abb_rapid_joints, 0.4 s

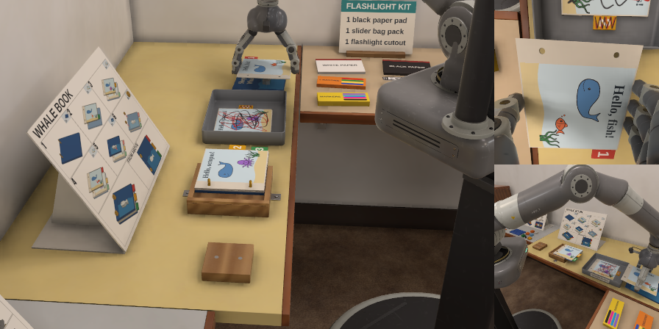R joints 8 60 9 65 -23 69 -68, 746 -19 81, -5 7 -100, 67 74 2, 146, tips 0 -85 176, 30 84 179, 0 84 179, -30 84 179. Torso joints 757. Base. Camera -636 1039 804, 69 -50 -52, -59 -81 -1
MoveAbsJ [7.8,59.9,8.7,64.6,-23.2,69.3,-68.1], vmax, fine, tool0;
g_MoveTo 146.0;
Set_thumb [0.0,-85.5,176.5];
Set_index [30.3,83.9,178.6];
Set_middle [0.0,83.8,178.5];
Set_ring [-30.3,83.7,178.6];
Set_torso [757.5];
Set_base [0.0,0.0,0.0];

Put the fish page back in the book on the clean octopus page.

MoveAbsJ [3.0,49.6,9.5,85.2,-19.7,55.9,-56.2], vmax, fine, tool0;
g_MoveTo 131.5;
Set_thumb [0.0,-77.5,178.6];
Set_index [30.3,79.7,179.7];
Set_middle [0.0,79.9,179.6];
Set_ring [-30.3,79.6,179.7];
